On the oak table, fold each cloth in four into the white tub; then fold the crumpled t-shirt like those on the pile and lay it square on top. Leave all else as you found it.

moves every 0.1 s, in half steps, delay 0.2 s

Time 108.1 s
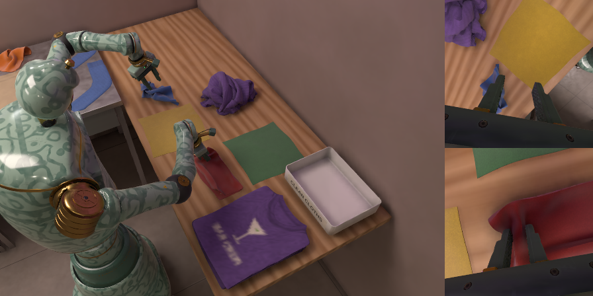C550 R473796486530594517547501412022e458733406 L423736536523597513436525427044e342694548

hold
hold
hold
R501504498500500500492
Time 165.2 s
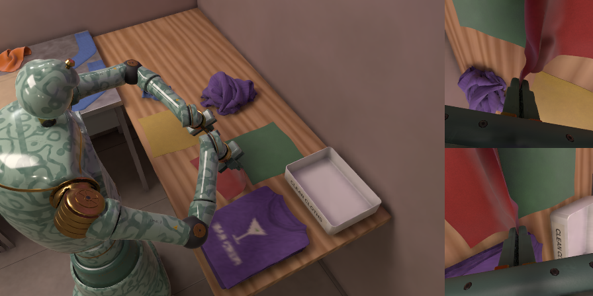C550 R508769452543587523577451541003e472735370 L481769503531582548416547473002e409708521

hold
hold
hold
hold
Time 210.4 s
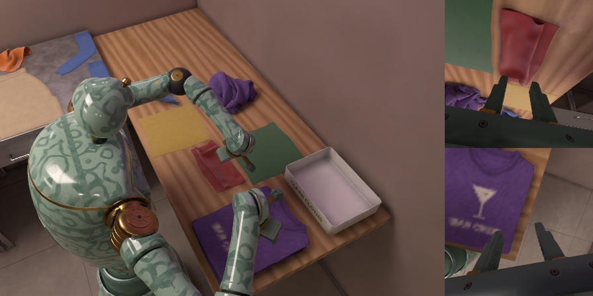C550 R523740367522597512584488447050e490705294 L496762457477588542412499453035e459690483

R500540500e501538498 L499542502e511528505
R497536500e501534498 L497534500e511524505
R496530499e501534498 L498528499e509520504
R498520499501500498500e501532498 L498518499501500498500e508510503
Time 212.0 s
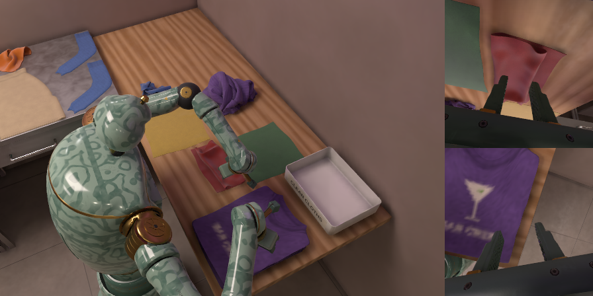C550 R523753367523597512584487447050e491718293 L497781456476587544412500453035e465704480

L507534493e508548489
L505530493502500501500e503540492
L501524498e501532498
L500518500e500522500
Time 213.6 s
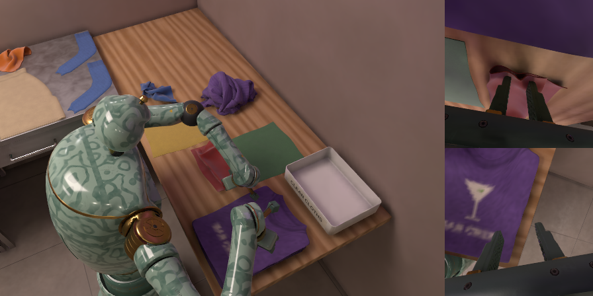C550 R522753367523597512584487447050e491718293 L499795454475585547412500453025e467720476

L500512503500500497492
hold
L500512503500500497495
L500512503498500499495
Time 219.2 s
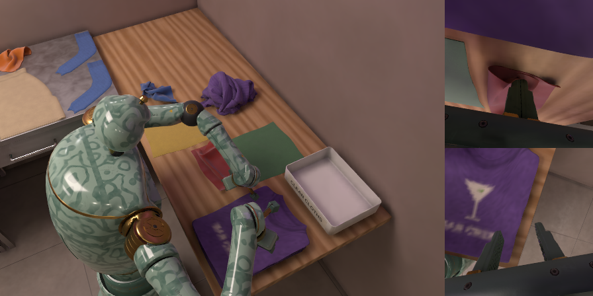C550 R522753367523597512584487447050e491718293 L499795453474585546412499453000e467720476

L502482501490498493500
L501476498490498493508
L501482498490500493500
L500492500489500495507
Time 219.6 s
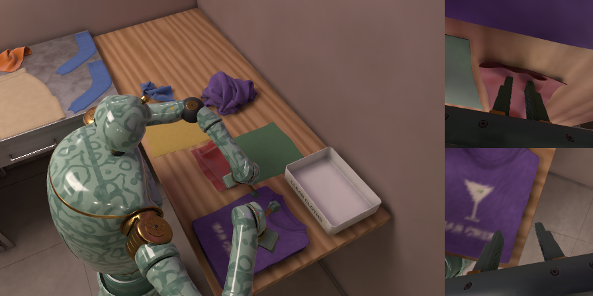C550 R523753367523597512584487447050e491718293 L500794454476587543412499453020e467718480

L498498499489500495500
L499498502491500496507
L498498499491500496500
L500498500492500494508
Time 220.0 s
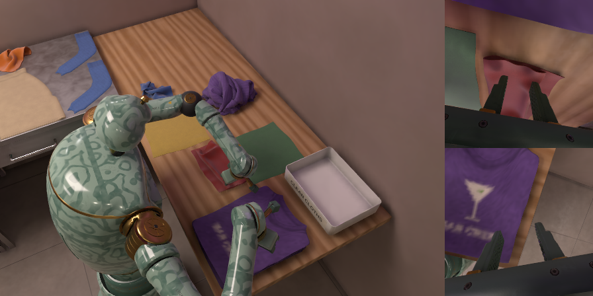C550 R523753367523597512584487447050e491718293 L500791454481591536412500452035e465716485

L499498502492500494500
L497500500491500496500
L498506499
L500514500
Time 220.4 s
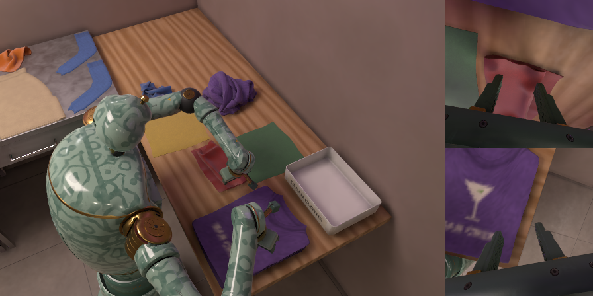C550 R523753367523597512584487447050e491718293 L500790454484594530412500452050e464716490

L500518500
L498518499498500499500
L498516499
L499516502
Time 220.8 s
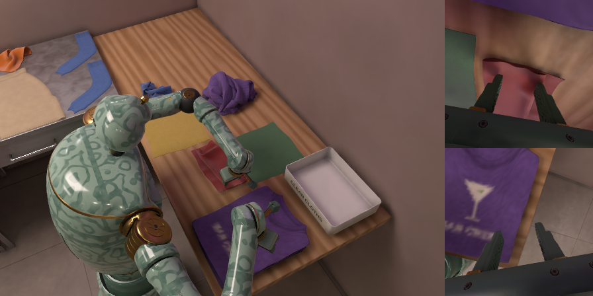C550 R523753367523597512584487447050e491718293 L500793454485595527412500452050e463718491

hold
hold
L499506502
hold
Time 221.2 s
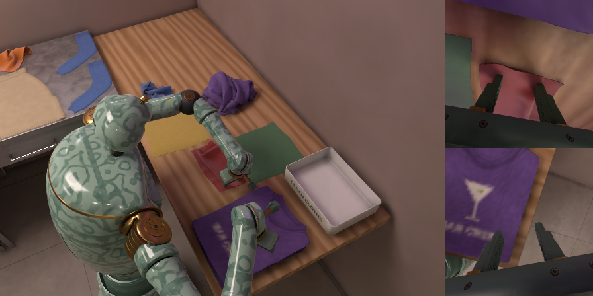C550 R523753367523597512584487447050e491718293 L500795453485595526412499452050e463720491

L499504502501500498490
L499506502501500498490
L499506502502500501490
hold
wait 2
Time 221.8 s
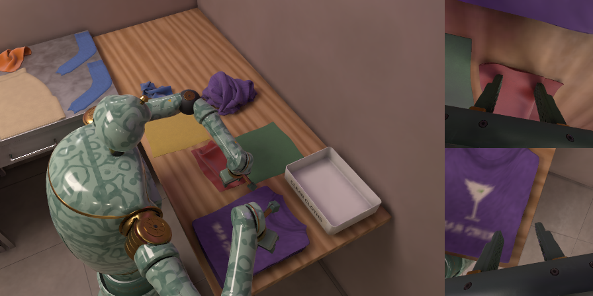C550 R523753367523597512584487447050e491718293 L500795453485595527412499452050e463720491

hold
hold
L499504502501500498490
L499506502501500498490
hold
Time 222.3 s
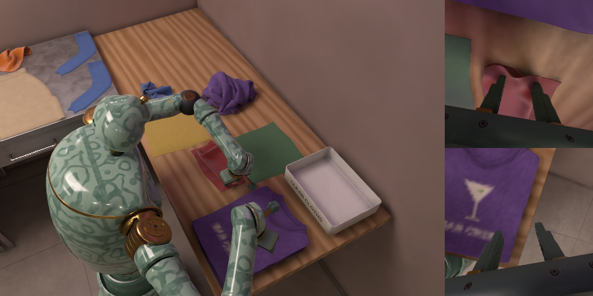C550 R523753367523597512584487447050e491718293 L500795453484595527412499452040e463720491

hold
L500506503500500500493
hold
hold
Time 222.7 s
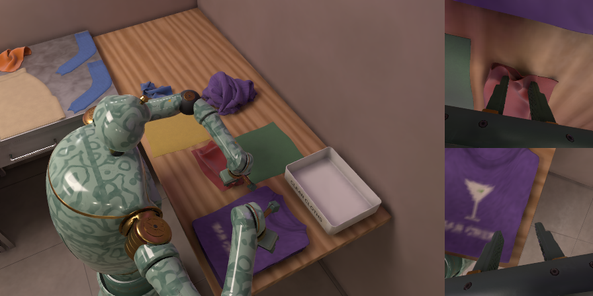C550 R523753367523597512584487447050e491718293 L500795453485595527412500452024e463720491

hold
L499506502501500498490
L499506502501500498490
hold
hold
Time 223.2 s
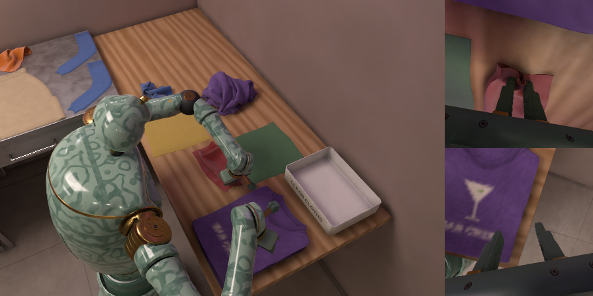C550 R523753367523597512584487447050e491718293 L500795453485595527412500452015e463720491

L499506502500500500493
hold
hold
hold
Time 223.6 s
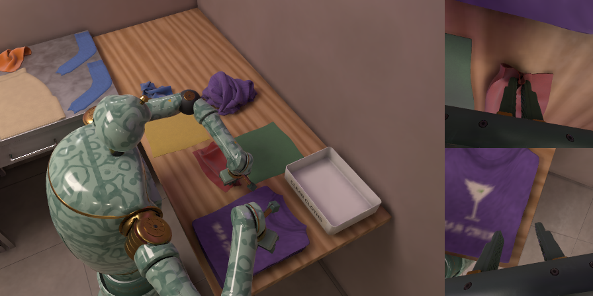C550 R523753367523597512584487447050e491718293 L500795453486595527412500452008e463720491

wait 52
L496494502496500499500
L494482505492500497500
L494472508492500497495
L494470508492500497500
L495470507492500494500
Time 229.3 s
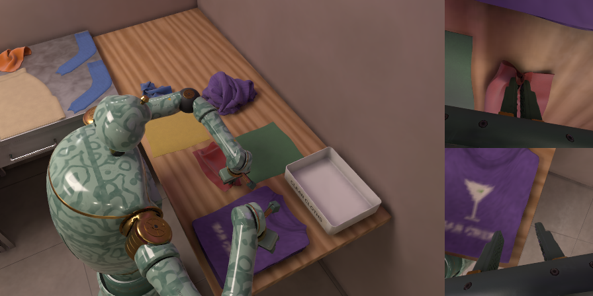C550 R523753367523597512584487447050e491718293 L500793454487596525412500452006e462719494

L495470507492500494500
L492472511489500495500
L489476516489500495500
L489478519487500494500
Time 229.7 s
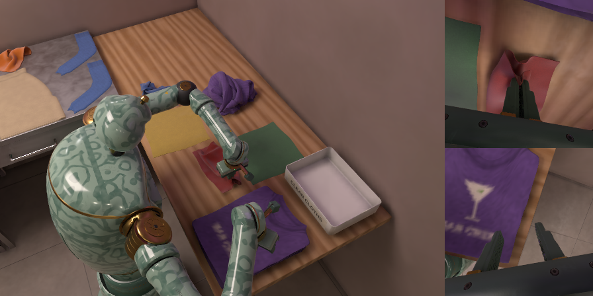C550 R523753367523597512584487447050e491718293 L499787455490598519412500452003e460716500

L489478519487500494500
L489480519487500494500
L489480519487500494500
L490478518487500494500
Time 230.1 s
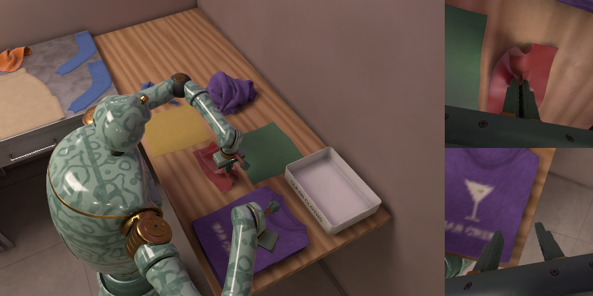C550 R523753367523597513584487447050e491718293 L497782459495599510412500452003e454714509

L489478516487500494500
L487484518487500494500
L487492522485500494500
L487494525485500494500
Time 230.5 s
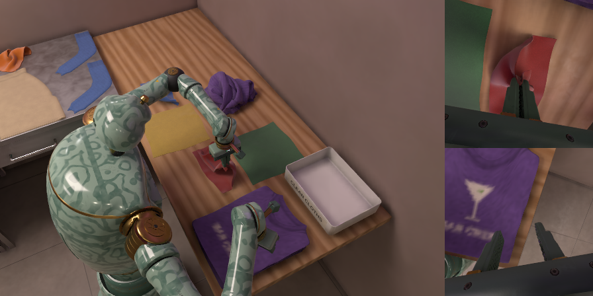C550 R523753367523597512584487447050e491718293 L495778463500600501412501452003e447714517

L487494522484500491500
L486494520486500492500
L487494522486500492500
L487492522486500492500
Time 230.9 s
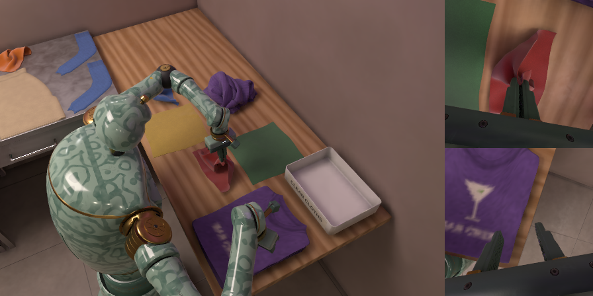C550 R523753367523597512584487447050e491718293 L492776468505599490412500452003e438717525

L487492522484500491500
L487492522484500491500
L488494521486500492500
L491496513491502496500
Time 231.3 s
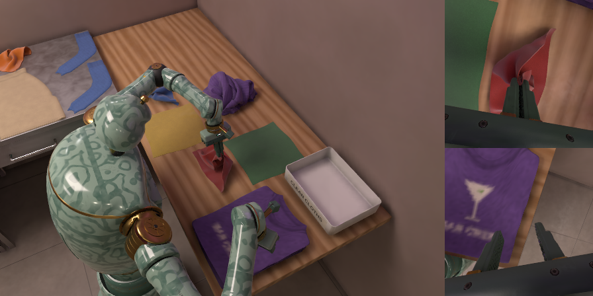C550 R523753367523597513584487447050e491718293 L489775473511597479412500452003e429721532

hold
L500500500500500500500
hold
hold
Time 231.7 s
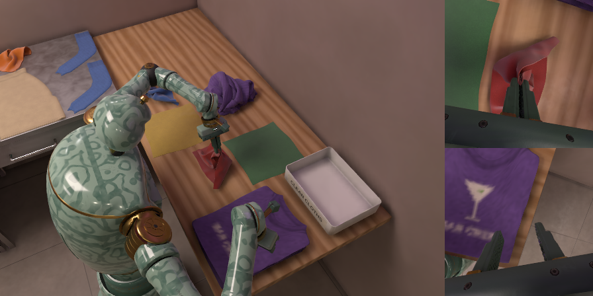C550 R523753367523597512584487447050e491718293 L488774476515595472412500453003e422723535

hold
hold
hold
hold
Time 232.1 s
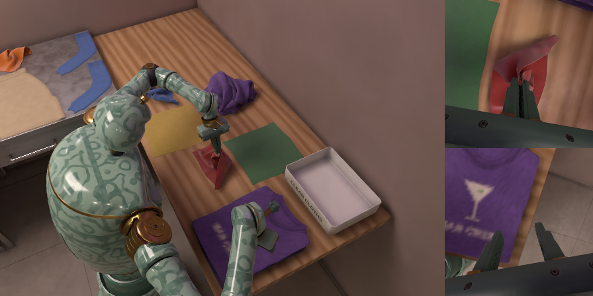C550 R523753367523597512584487447050e491718293 L488774476515595473412500452003e422723535

hold
hold
L493500510493500495500
L486502520486500492500
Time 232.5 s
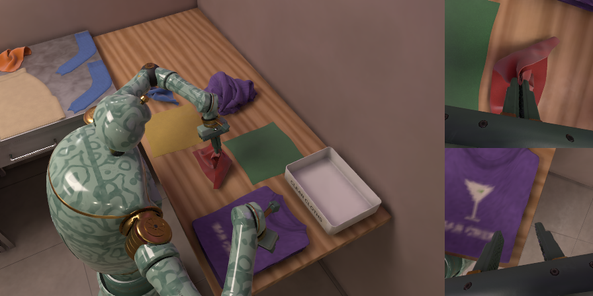C550 R523753367523597512584487447050e491718293 L488774476515595473412500452003e422723535

L482504526482500490500
L483506525482500490500
L484504523481500489500
L483504525480500491500
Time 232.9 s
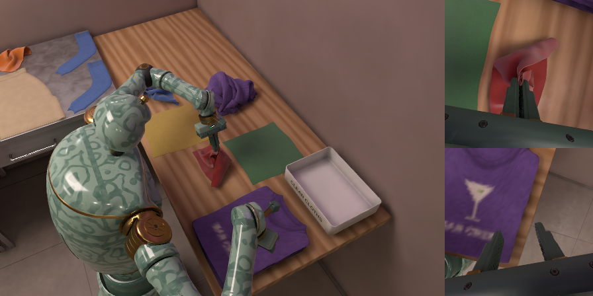C550 R523753367523597512584487447050e491718293 L485775479519592465412500452003e415726538

L482504526481500492500
L483504525482500490500
L484506523484500491500
L485510521484500491500
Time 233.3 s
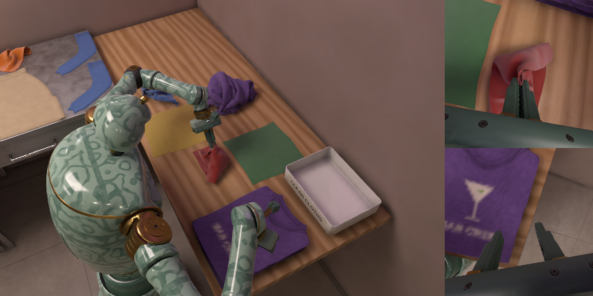C550 R523753367523597512584487447050e491718293 L482776484525585453412500452003e402730540

L486512520484500491500
L483512520484500491500
L485510521484500491500
L485510521484500491500
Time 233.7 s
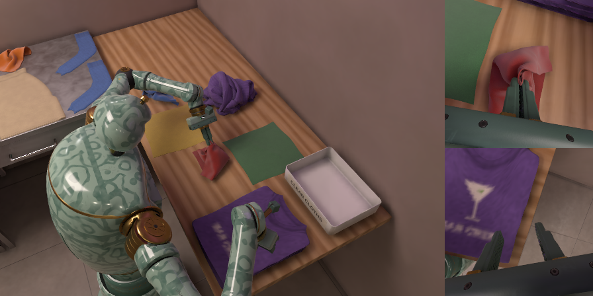C550 R523753367523597512584487447050e491718293 L479778489530577444412500453003e393732541

L485512521484500491500
L483512520484500491500
L486512517486500492500
L489512516487500494500
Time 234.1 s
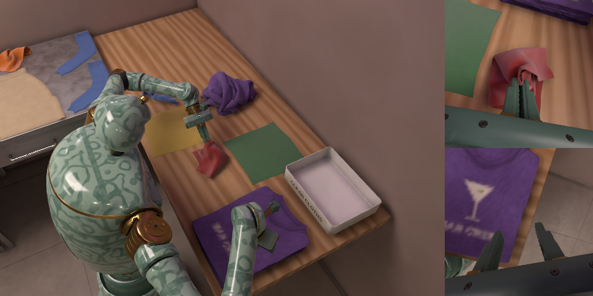C550 R523753367523597512584487447050e491718293 L476780494535568435412500453003e386734541

L488514514489500495500
L488512514489500495500
L489512516489500495500
L490512515489500495500
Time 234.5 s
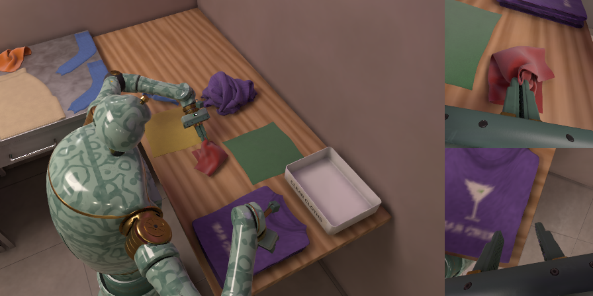C550 R523753367523597512584487447050e491718293 L474782497538560430412500453003e381735540

L493508510
hold
hold
hold
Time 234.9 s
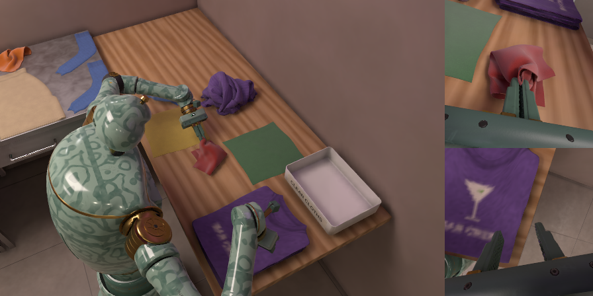C550 R523753367523597512584487447050e491718293 L471785500540553425412499453003e380736539

L497500508497500498500
L496498517492500494500
L494498523490500493500
L493498520489500495500
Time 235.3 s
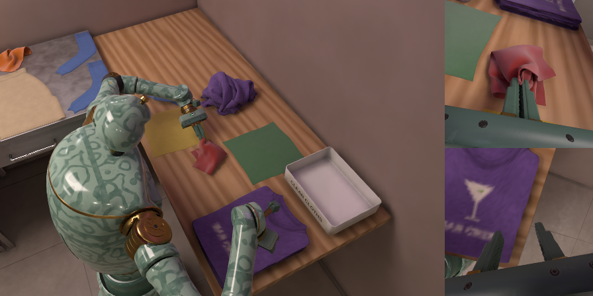C550 R523753367523597512584487447050e491718293 L471785501541551424412500453003e379736539

L495498518491500496500
L499500516495500497500
L500500514497500498500
L498500513497500498500e498514496
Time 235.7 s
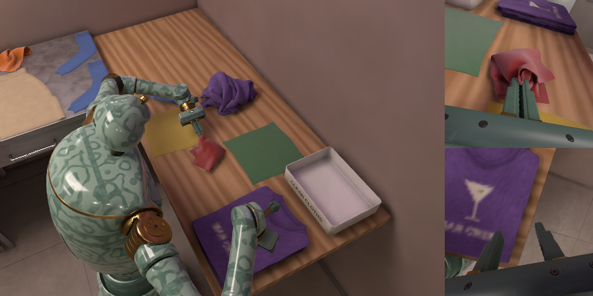C550 R523753367523597512584487447050e491718293 L470785505542544421412500452003e379737539

L497498508
L498500503
hold
hold
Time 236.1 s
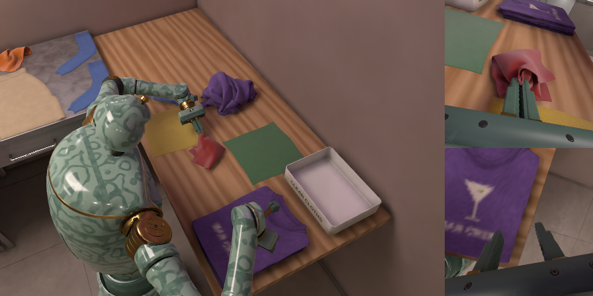C550 R523753367523597512584487447050e491719293 L470785508543542420412500452003e378739538

L507500500
L515500503502500501500
L517502504
L515504506503500502500
L515502506503500502500
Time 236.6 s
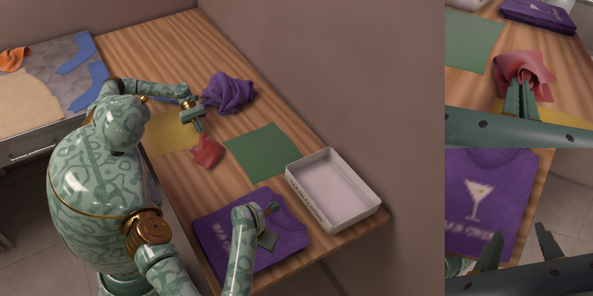C550 R523753367523597512584487447050e491718293 L471785508543543420412500453003e380740538

L515502506
L509502504502500501500
L503500500
hold
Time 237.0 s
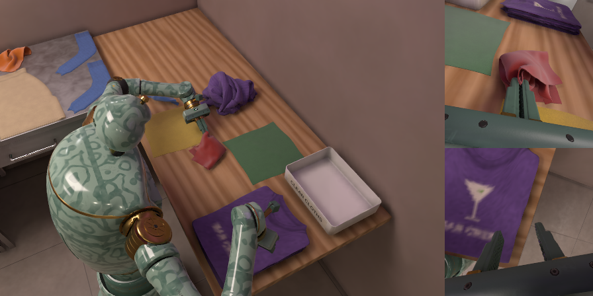C550 R523753367523597512584487447050e491718293 L475786509542545421412499453003e383742538

hold
L499498502500500500517
L498498503500500500527
L497498505
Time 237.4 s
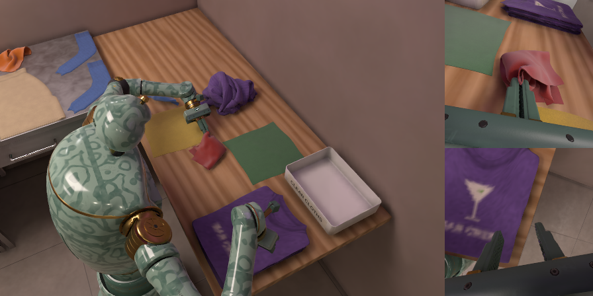C550 R523753367523597512584487447050e491719293 L475786509542545421412499453003e384742538

L495498507500500500510
L495496507
L494494508
L488486514506500502500
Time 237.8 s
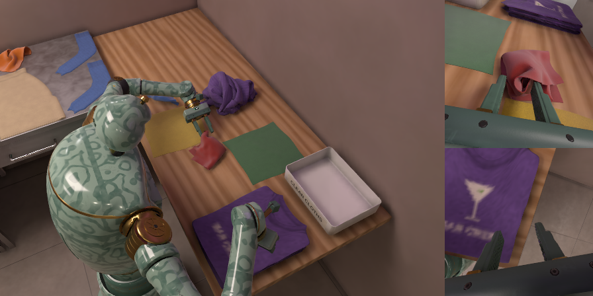C550 R523753367523597512584487447050e491719293 L475786510542545421412499453040e383742538

L482480522509500504500
L479476527511500505500
L477476526511500505500
L478474528511500505500
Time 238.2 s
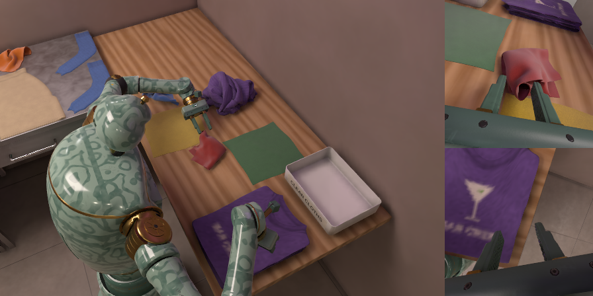C550 R523753367523597512584487447050e491718293 L472783514541549423412500452040e381739539

L477474526511500508500
L482470512519500511500
L487466498527500514500
L487462491530502516500
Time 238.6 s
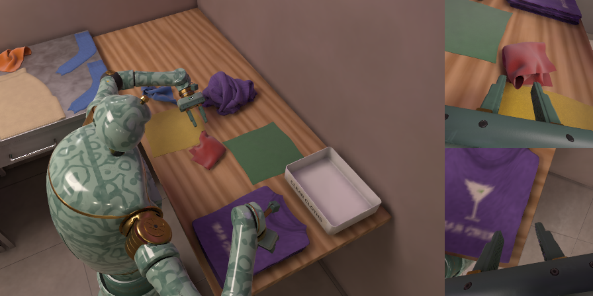C550 R523753367523597512584487447050e491719293 L468778519539557427412500452040e378734540

L487462491532502517500
L486460492532500517500
L486460492532500517500
L486460492530500516500
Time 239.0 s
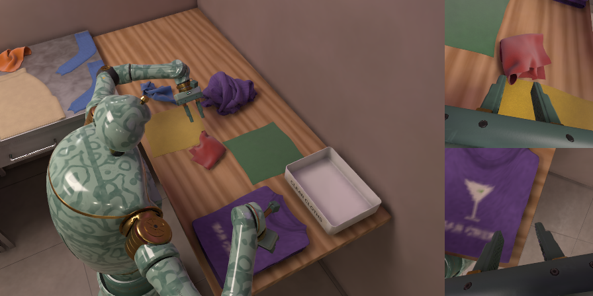C550 R523753367523597512584487447050e491719293 L465771519531575441412500453040e376728540

L487464494527500517500
L492476497519500511500
hold
hold
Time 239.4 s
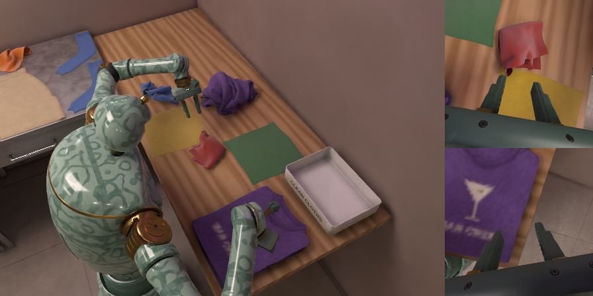C550 R523753367523597512584487447050e491719293 L462763518523588458412500452040e379724541

hold
hold
R488502535502500501500 L495496504
R476506573503500502503 L490494510502500501500
